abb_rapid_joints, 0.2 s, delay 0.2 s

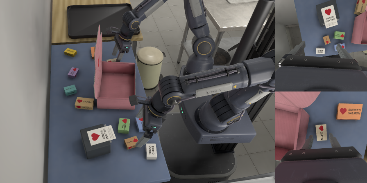R joints 12 23 18 107 -37 39 12, 501 -212 49, 31 8 -95, 25 -97 0, 55. L joints 22 -2 15 106 -17 55 -9, 427 320 173, 34 -3 -94, -9 -100 0, 110. Torso joints 306. Base. Camera 523 818 926, -10 -66 -74, -99 7 7
T_ROB_R: MoveAbsJ [12.2,23.0,17.6,106.9,-37.1,38.5,12.2], vmax, fine, tool0;
T_ROB_R: g_MoveTo 55.5;
T_ROB_L: MoveAbsJ [22.2,-2.1,14.6,105.6,-17.0,54.7,-9.0], vmax, fine, tool0;
T_ROB_L: g_MoveTo 110.0;
Set_torso [306.2];
Set_base [0.0,0.0,0.0];

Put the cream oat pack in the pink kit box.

T_ROB_R: MoveAbsJ [11.2,27.4,14.9,106.8,-40.6,34.3,15.0], vmax, fine, tool0;
T_ROB_L: MoveAbsJ [22.3,-2.1,14.6,105.6,-16.9,54.7,-9.0], vmax, fine, tool0;
Set_base [0.0,-0.1,0.0];
